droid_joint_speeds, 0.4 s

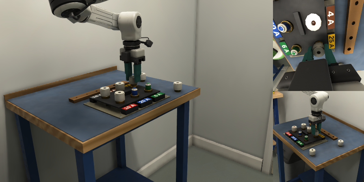R joints -20 78 114 120 -67 -76 -164, 566 -204 67, 0 0 -100, 86 -51 0, 36. Torso joints 528. Base. Camera 334 826 373, 20 -93 -32, -98 -20 -3

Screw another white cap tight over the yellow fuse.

[0.18, 0.30, 0.22, 0.00, -0.12, 0.37, 1.84, 0.73, 0.001, 0.000, 0.000, 0.000]
